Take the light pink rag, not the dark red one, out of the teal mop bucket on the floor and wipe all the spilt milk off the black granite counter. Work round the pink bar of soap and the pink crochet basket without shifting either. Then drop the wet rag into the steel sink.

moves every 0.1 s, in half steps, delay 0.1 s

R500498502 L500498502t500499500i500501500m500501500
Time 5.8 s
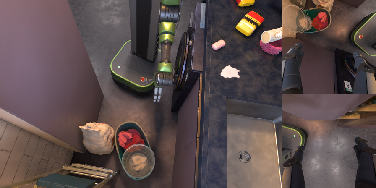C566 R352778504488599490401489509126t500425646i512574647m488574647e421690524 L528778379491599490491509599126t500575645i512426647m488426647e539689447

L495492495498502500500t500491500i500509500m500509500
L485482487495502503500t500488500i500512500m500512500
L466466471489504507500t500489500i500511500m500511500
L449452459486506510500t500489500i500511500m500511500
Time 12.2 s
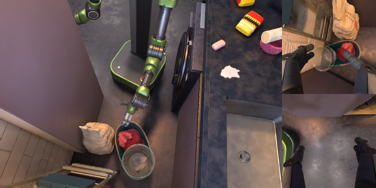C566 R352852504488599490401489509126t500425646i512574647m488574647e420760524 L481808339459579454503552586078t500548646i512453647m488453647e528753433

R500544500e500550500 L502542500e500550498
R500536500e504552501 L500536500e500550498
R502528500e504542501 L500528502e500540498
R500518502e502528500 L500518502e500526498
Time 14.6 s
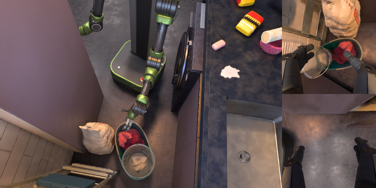C566 R352882504488599490401489509126t500425646i512574647m488574647e420790524 L481838339459579454503552586078t500548646i512453647m488453647e528783432

R500548500e500550500 L500548502e500550498
R502550500e500550500 L500550502e500550498
R502550501e500550500 L500550502e500550498
R500546500e500550500 L502548500e500550498
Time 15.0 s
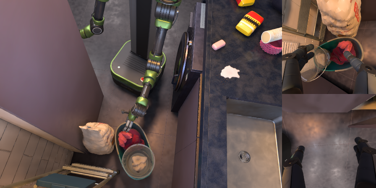C566 R352891504488599490401489509126t500425646i512574647m488574647e420799524 L481847339459579454503552586078t500548646i512453647m488453647e528792432

R500548500e500550500 L502548500e500550498
R500548500e500550500 L500548500e500550498
R500548500e500550500 L500548502e500550498
R500550500e500550500 L500550502e500550498
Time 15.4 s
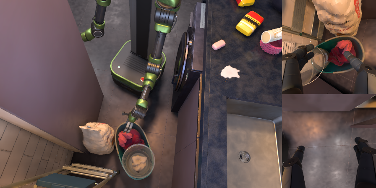C566 R352900504488599490401489509126t500425646i512574647m488574647e420808524 L481856339459579454503552586078t500548646i512453647m488453647e528801432

R502550501e500550500 L500550502e500550498
R502550501e500550500 L500548500e500550498
R500550502e500550500 L500550500e500550498
R500548500e500552500 L502548500e500550498
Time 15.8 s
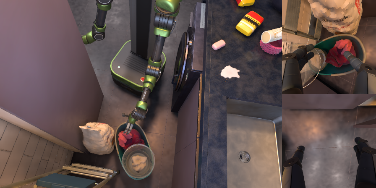C566 R352909504488599490401489509126t500425646i512574647m488574647e420817524 L481865339459579454503552586078t500548646i512453647m488453647e528810432

R500550500e498552500 L502550501e500552498
R500550500e500552500 L502550501e500552500
R500552500e498552500 L500552502e500552500
R500550500e500552500 L500552500e500550498
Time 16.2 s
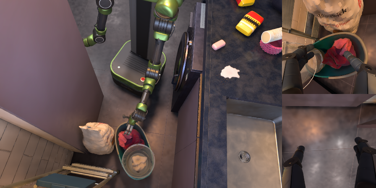C566 R352918504488599490401489509126t500425646i512574647m488574647e420826524 L482874339459579454503552586078t500548646i512453647m488453647e528819432

R500550500e500552500 L500550500e500550498
R500550500e500552500 L500550500e500550498
R500550500e500552500 L500550502e500552500
R500550500e500552500 L500548502e500552500
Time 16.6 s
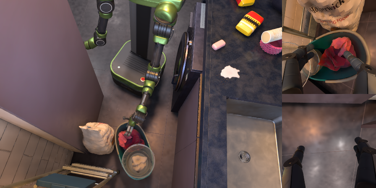C566 R352927504488599490401489509126t500425646i512574647m488574647e420836524 L481884339459579454503552586078t500548646i512453647m488453647e528828432

R502550500e500552500 L500550502e500552498
R502550501e500552500 L500550500e500550498
R500550502e500550500 L502550500e500550498
R500546500e500550500 L502546500e500550498
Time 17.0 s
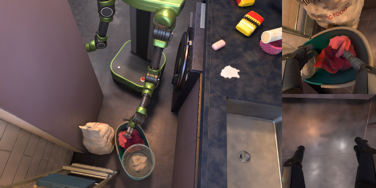C566 R352936504488599490401489509126t500425646i512574647m488574647e420845524 L481893339459579454503552586078t500548646i512453647m488453647e528838432

R500538500e504552501 L502538500e500550498
R500528500e506544501 L500530502e500542498
R500520500e504530501 L500520502e500528498
hold
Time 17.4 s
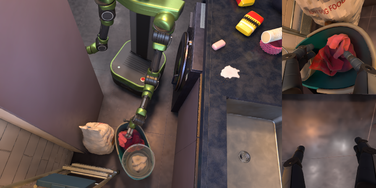C566 R352943504488599490401489509126t500425646i512574647m488574647e421854524 L482900339459579454503552586078t500548646i512453647m488453647e528846432

L500504500
hold
hold
hold
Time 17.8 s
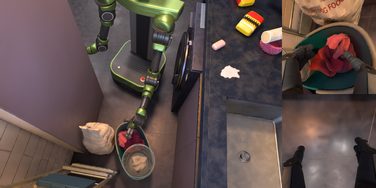C566 R352944504488599490401489509126t500425646i512574647m488574647e421855524 L481900339459579454503552586078t500548646i512453647m488453647e528848432

L499514504
L496528507
L491550515
L488564517
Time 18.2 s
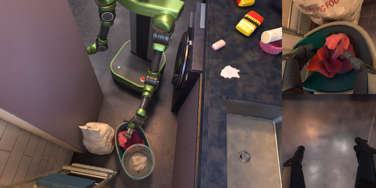C566 R352944504488599490401489509126t500425646i512574647m488574647e421855524 L481904340459579454503552586078t500548646i512453647m488453647e528848433

L488574517
L486570512
L487560505
L487548499
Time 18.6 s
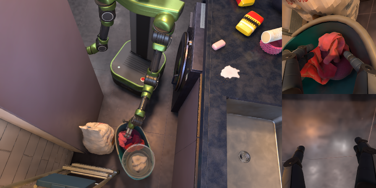C566 R352944504488599490401489509126t500425646i512574647m488574647e421855524 L479916342459579454503552586077t500548646i512453647m488453647e528848434

L487544497
L486542493
L485536491
L487530491
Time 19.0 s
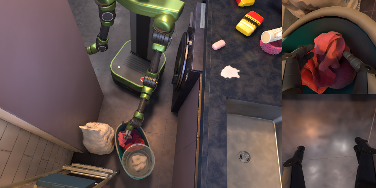C566 R352944504488599490401489509126t500425646i512574647m488574647e421855524 L476924341459579455504551586077t500547646i512453647m488453647e526846430

L492518494t500502500
L497508497
Lt500502500
hold
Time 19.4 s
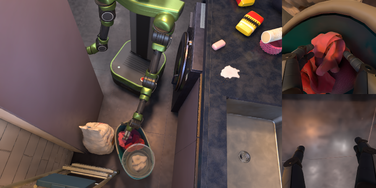C566 R352944504488599490401489509126t500425646i512574647m488574647e421855524 L475927340459579454503551586077t500548646i512453647m488453647e524844427

hold
Lt500497500i500504500m500504500
Lt500496500i500505500m500505500
Lt500495500
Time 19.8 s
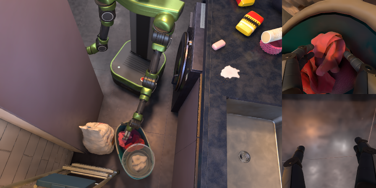C566 R352944504488599490401489509126t500425646i512574647m488574647e420855524 L475927340459579454503551586076t500547646i512455647m488455647e524844427

Lt500495500i500505500m500505500
Lt500495500i500505500m500505500
Lt500495500i500505500m500505500
Lt500495500i500505500m500505500
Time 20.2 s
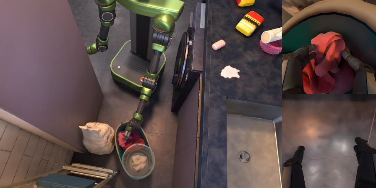C566 R352944504488599490401489509126t500425646i512574647m488574647e421855524 L475927340459579454503552586064t500542646i512460647m488460647e524844427

Lt500495500i500505500m500505500
Lt500495500i500505500m500505500
Lt500495500i500505500m500505500
Lt500495500i500505500m500505500
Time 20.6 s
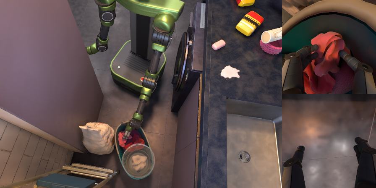C566 R352944504488599490401489509126t500425646i512574647m488574647e421855524 L475927340459579454503552586053t500536646i512466647m488466647e524844427

Lt500495500i500505500m500505500
Lt500495500i500505500m500505500
Lt500495500i500505500m500505500
Lt500495500i500506500m500506500
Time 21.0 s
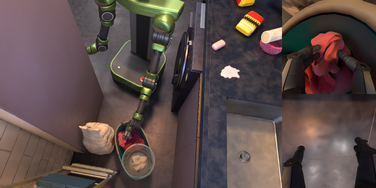C566 R352944504488599490401489509126t500425646i512574647m488574647e421855524 L475927340459579454503552586042t500530646i512471647m488471647e524844427

Lt500494500i500506500m500506500
Lt500494500i500505500m500505500
Lt500494500i500506500m500506500
Lt500494500i500506500m500506500
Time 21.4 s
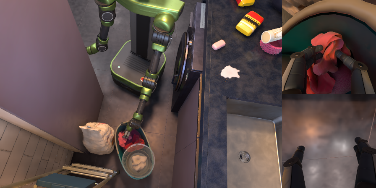C566 R352944504488599490401489509126t500425646i512574647m488574647e421855524 L475927340459579454503552586030t500524646i512477647m488477647e524844427

Lt500494500i500506500m500506500
Lt500494500i500506500m500506500
Lt500494500i500506500m500506500
Lt500494500i500506500m500506500
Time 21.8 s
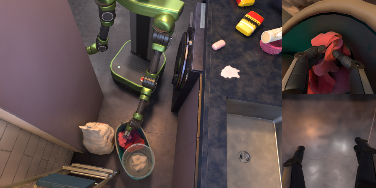C566 R352944504488599490401489509126t500425646i512574647m488574647e421855524 L475927340459579454503552586016t500517646i512484647m488484647e524844427

Lt500494500i500506500m500506500
Lt500494500i500506500m500506500
Lt500494500i500506500m500506500
Lt500494500i500506500m500506500
